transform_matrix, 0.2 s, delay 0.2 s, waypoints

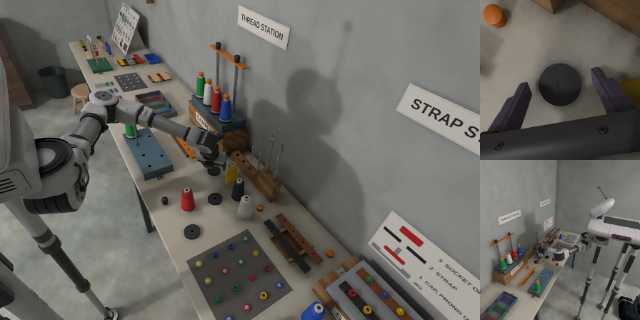R 759 164 33, 31 30 -90, 70 -71 1, 76. Base. Camera 345 -571 830, 45 60 -67, 84 -54 8
matrix: 0.639 0.703 0.311 0.759 0.639 -0.711 0.295 0.164 0.428 0.010 -0.904 0.033; gripper: 0.076
base: 0.000 0.000 0.000

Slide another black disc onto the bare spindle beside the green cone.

matrix: 0.639 0.704 0.311 0.759 0.639 -0.710 0.296 0.167 0.429 0.010 -0.903 0.019
